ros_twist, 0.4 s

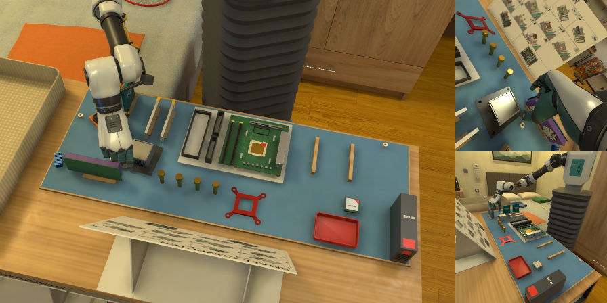R 436 -506 88, 0 0 -100, 100 1 0, 35, tips 15 12 124, 15 81 125, 6 44 74, -10 40 66, -22 39 60. Base. Camera 1131 -494 1113, -52 19 -83, 28 96 5

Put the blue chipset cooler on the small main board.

twist: {linear: {x: -0.001, y: -0.001, z: 0.000}, angular: {x: 0.00, y: 0.00, z: 0.00}}
gripper: {position: 0.035}
thumb: {thumb_x: 0.000, thumb_y: 0.000, thumb_z: 0.000}
index: {index_x: 0.000, index_y: 0.000, index_z: 0.000}
middle: {middle_x: 0.000, middle_y: 0.000, middle_z: 0.000}
ring: {ring_x: 0.000, ring_y: 0.000, ring_z: 0.000}
little: {little_x: 0.000, little_y: 0.000, little_z: 0.000}
cmd_vel: {linear: {x: -0.013, y: -0.049}, angular: {z: 0.031}}
